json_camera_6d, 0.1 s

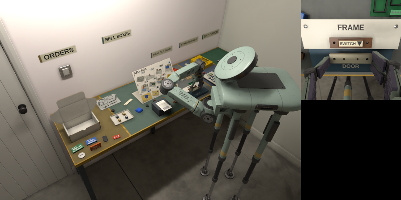R 396 -100 1885, 1 76 65, 83 -38 42, 92. Base. Camera 1221, -2 -76 -65
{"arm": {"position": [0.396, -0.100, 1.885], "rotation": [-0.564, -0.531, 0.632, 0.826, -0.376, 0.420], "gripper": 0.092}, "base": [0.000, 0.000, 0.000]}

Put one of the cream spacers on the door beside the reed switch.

{"arm": {"position": [0.396, -0.095, 1.889], "rotation": [-0.564, -0.531, 0.632, 0.825, -0.377, 0.420], "gripper": 0.082}, "base": [0.000, 0.000, 0.000]}
